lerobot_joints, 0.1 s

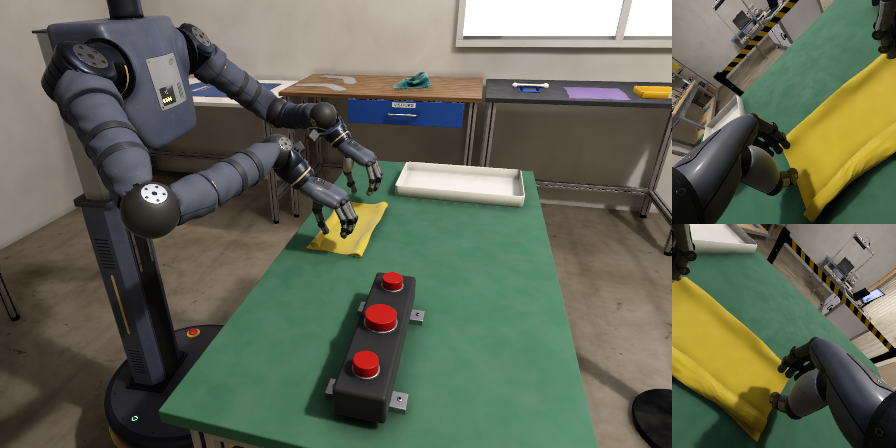R joints 48 36 -70 111 18 -79 69, 532 -107 50, 7 0 -100, 100 1 7, 30, tips 15 24 124, 21 69 125, 4 69 126, -12 70 121, -28 72 109. L joints 38 34 -51 105 26 -69 38, 562 122 53, 7 -2 -100, -96 27 -7, 30, tips 15 -24 124, 21 -69 125, 4 -69 125, -12 -70 122, -27 -72 109. Torso joints 754. Base. Camera 717 -1027 542, -17 87 -46, 98 18 -3
{"right_j1.pos": 47.8, "right_j2.pos": 36.0, "right_j3.pos": -70.2, "right_j4.pos": 111.1, "right_j5.pos": 18.3, "right_j6.pos": -78.7, "right_j7.pos": 69.4, "right_grip.pos": 31, "right_thumb_x.pos": 15.1, "right_thumb_y.pos": 24.2, "right_thumb_z.pos": 124.4, "right_index_x.pos": 20.9, "right_index_y.pos": 69.4, "right_index_z.pos": 125.4, "right_middle_x.pos": 3.8, "right_middle_y.pos": 69.4, "right_middle_z.pos": 125.6, "right_ring_x.pos": -12.4, "right_ring_y.pos": 69.9, "right_ring_z.pos": 121.4, "right_little_x.pos": -27.8, "right_little_y.pos": 71.9, "right_little_z.pos": 109.3, "left_j1.pos": 37.5, "left_j2.pos": 34.3, "left_j3.pos": -51.0, "left_j4.pos": 105.3, "left_j5.pos": 26.0, "left_j6.pos": -68.9, "left_j7.pos": 38.2, "left_grip.pos": 31, "left_thumb_x.pos": 14.7, "left_thumb_y.pos": -24.3, "left_thumb_z.pos": 124.3, "left_index_x.pos": 20.7, "left_index_y.pos": -68.9, "left_index_z.pos": 125.0, "left_middle_x.pos": 3.9, "left_middle_y.pos": -69.1, "left_middle_z.pos": 125.4, "left_ring_x.pos": -12.5, "left_ring_y.pos": -69.6, "left_ring_z.pos": 121.5, "left_little_x.pos": -27.4, "left_little_y.pos": -71.6, "left_little_z.pos": 109.4, "t1.pos": 753.7, "forward.pos": 0.0, "left.pos": 0.0, "turn_left.pos": 0.0}

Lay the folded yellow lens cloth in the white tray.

{"right_j1.pos": 50.8, "right_j2.pos": 34.1, "right_j3.pos": -68.4, "right_j4.pos": 102.5, "right_j5.pos": 24.5, "right_j6.pos": -75.4, "right_j7.pos": 64.0, "right_grip.pos": 32, "right_thumb_x.pos": 15.2, "right_thumb_y.pos": 24.0, "right_thumb_z.pos": 124.4, "right_index_x.pos": 20.8, "right_index_y.pos": 69.5, "right_index_z.pos": 125.4, "right_middle_x.pos": 3.9, "right_middle_y.pos": 69.8, "right_middle_z.pos": 125.6, "right_ring_x.pos": -12.3, "right_ring_y.pos": 70.0, "right_ring_z.pos": 121.4, "right_little_x.pos": -27.7, "right_little_y.pos": 72.1, "right_little_z.pos": 109.3, "left_j1.pos": 42.7, "left_j2.pos": 30.3, "left_j3.pos": -51.5, "left_j4.pos": 95.3, "left_j5.pos": 30.5, "left_j6.pos": -68.4, "left_j7.pos": 33.6, "left_grip.pos": 31, "left_thumb_x.pos": 14.8, "left_thumb_y.pos": -24.1, "left_thumb_z.pos": 124.4, "left_index_x.pos": 20.6, "left_index_y.pos": -69.0, "left_index_z.pos": 125.0, "left_middle_x.pos": 3.9, "left_middle_y.pos": -69.2, "left_middle_z.pos": 125.4, "left_ring_x.pos": -12.4, "left_ring_y.pos": -69.9, "left_ring_z.pos": 121.5, "left_little_x.pos": -27.4, "left_little_y.pos": -71.5, "left_little_z.pos": 109.3, "t1.pos": 753.7, "forward.pos": 0.1, "left.pos": 0.0, "turn_left.pos": 0.0}
